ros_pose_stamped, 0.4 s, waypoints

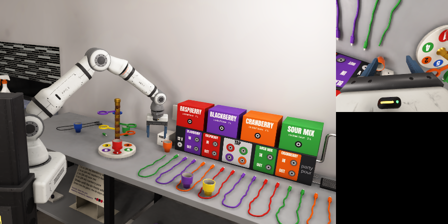R 395 -539 982, 15 0 -99, 3 100 0, 80. Base. Camera -1110 -522 1518, 97 -5 -26, -4 -100 5
pose: {position: {x: 0.3949, y: -0.5388, z: 0.9822}, orientation: {x: 0.014, y: 0.997, z: 0.001, w: 0.074}}
gripper: {position: 0.0803}
base: {forward: 0.0000, left: 0.0000, turn_left: 0.000}

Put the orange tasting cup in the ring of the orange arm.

pose: {position: {x: 0.4641, y: -0.6062, z: 0.9555}, orientation: {x: 0.066, y: 0.994, z: -0.008, w: 0.090}}
base: {forward: -0.0001, left: 0.0000, turn_left: 0.000}
